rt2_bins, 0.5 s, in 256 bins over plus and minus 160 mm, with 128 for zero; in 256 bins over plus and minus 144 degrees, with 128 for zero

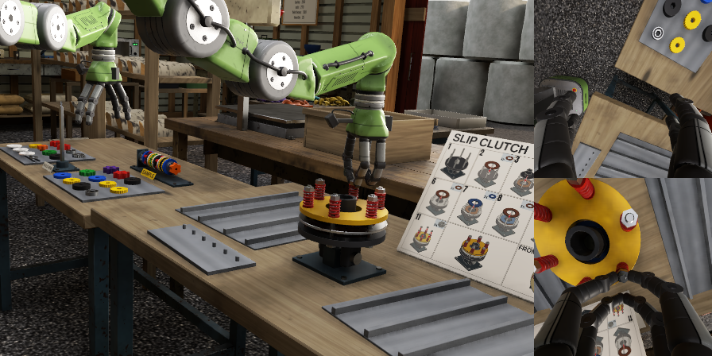R 641 -333 988, 0 0 -100, 67 74 0, 10, tips 17 -13 146, 18 13 145, -18 5 145, -18 -4 145. L 622 415 1036, 1 0 -100, 100 9 1, 126, tips 19 74 147, 18 -74 147, -18 -74 146, -18 74 147. Base. Camera -482 -799 1250, 83 52 -22, 54 -84 6

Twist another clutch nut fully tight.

0 128 127 128 128 128 125 255 128 128 128 127 128 128 128 128 128 128 128 128 128 128 128 128 128 128 0 128 128 128 128 128 128 128 128 128 128 128 128 128 128 128
